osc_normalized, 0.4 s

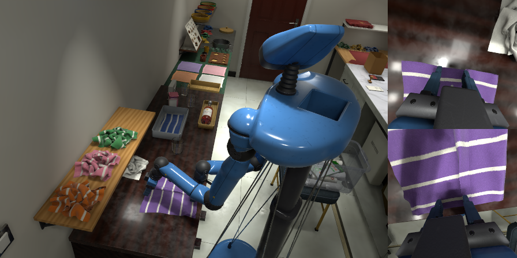R 327 117 35, 15 3 -99, 46 -89 5, 50. L 549 241 37, 32 12 -94, 46 -89 5, 50. Base. Camera -229 1074 1247, 43 -70 -57, -82 -57 7

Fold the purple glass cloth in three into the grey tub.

[-0.039, 0.070, 0.134, 0.086, 0.054, 0.011, -0.06, -0.037, 0.068, 0.133, 0.085, 0.040, 0.024, -0.07, 0.000, 0.000, 0.000]
